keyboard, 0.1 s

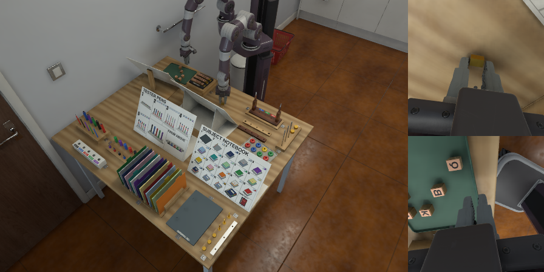R -170 1355 1850, 0 100 -1, 51 1 86, 9. L 87 1394 1456, 1 100 0, -98 0 21, 23. Base. Camera 1420, -2 77 64, 100 3 0

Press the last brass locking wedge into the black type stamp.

L> x11
